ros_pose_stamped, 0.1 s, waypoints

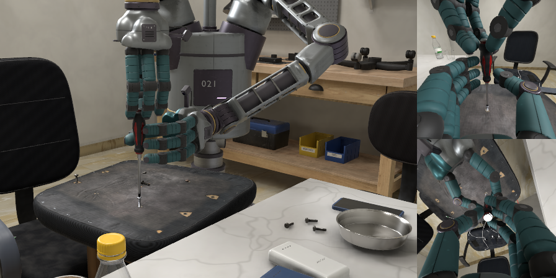R 831 -235 230, 0 0 -100, 97 25 0, 21, tips 0 -22 232, 37 7 232, 0 28 234, -37 15 235. L 827 -238 139, 74 -67 -1, -67 -74 0, 36, tips 0 33 232, 37 -31 235, 0 -31 235, -37 -31 235. Camera 2074 -178 461, -97 8 -25, 8 100 1
right_pose: {position: {x: 0.8308, y: -0.2345, z: 0.2300}, orientation: {x: 0.613, y: 0.790, z: 0.000, w: 0.002}}
right_gripper: {position: 0.0214}
right_thumb: {thumb_x: 0.0000, thumb_y: -0.0216, thumb_z: 0.2316}
right_index: {index_x: 0.0368, index_y: 0.0069, index_z: 0.2319}
right_middle: {middle_x: 0.0000, middle_y: 0.0281, middle_z: 0.2341}
right_ring: {ring_x: -0.0368, ring_y: 0.0145, ring_z: 0.2349}
left_pose: {position: {x: 0.8271, y: -0.2383, z: 0.1388}, orientation: {x: 0.663, y: -0.254, z: 0.658, w: 0.251}}
left_gripper: {position: 0.0357}
left_thumb: {thumb_x: 0.0000, thumb_y: 0.0333, thumb_z: 0.2321}
left_index: {index_x: 0.0368, index_y: -0.0307, index_z: 0.2347}
left_middle: {middle_x: 0.0000, middle_y: -0.0308, middle_z: 0.2346}
left_ring: {ring_x: -0.0368, ring_y: -0.0306, ring_z: 0.2348}

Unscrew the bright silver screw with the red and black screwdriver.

right_pose: {position: {x: 0.8250, y: -0.2407, z: 0.2291}, orientation: {x: 0.332, y: 0.943, z: 0.003, w: 0.001}}
right_gripper: {position: 0.0072}
right_thumb: {thumb_x: 0.0000, thumb_y: -0.0119, thumb_z: 0.2281}
right_index: {index_x: 0.0369, index_y: 0.0071, index_z: 0.2326}
right_middle: {middle_x: 0.0000, middle_y: 0.0226, middle_z: 0.2326}
right_ring: {ring_x: -0.0369, ring_y: 0.0065, ring_z: 0.2321}
left_pose: {position: {x: 0.8270, y: -0.2384, z: 0.1388}, orientation: {x: 0.664, y: -0.253, z: 0.658, w: 0.250}}
left_gripper: {position: 0.0360}
left_thumb: {thumb_x: 0.0000, thumb_y: 0.0325, thumb_z: 0.2320}
left_index: {index_x: 0.0369, index_y: -0.0307, index_z: 0.2349}
left_middle: {middle_x: 0.0000, middle_y: -0.0301, middle_z: 0.2345}
left_ring: {ring_x: -0.0369, ring_y: -0.0305, ring_z: 0.2347}
